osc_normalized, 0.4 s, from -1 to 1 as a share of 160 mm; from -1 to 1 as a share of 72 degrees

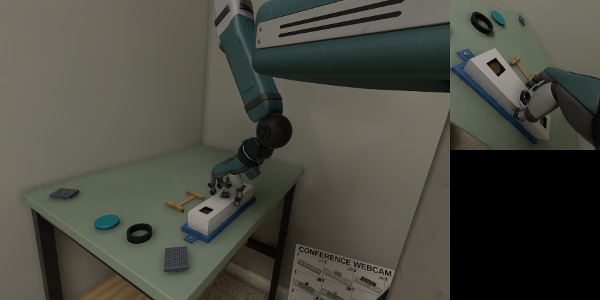R 342 56 847, 8 -18 -98, 90 43 0, 31, tips 16 18 124, 16 84 125, 6 45 63. Base. Camera -107 387 1133, 79 -55 -26, -55 -83 8

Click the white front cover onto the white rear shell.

[-0.009, -0.001, -0.033, 0.000, 0.000, 0.000, 0.67, 0.000, 0.000, 0.000, 0.000, 0.000, 0.000, 0.000, 0.000, -0.007, 0.000, 0.000, 0.000]
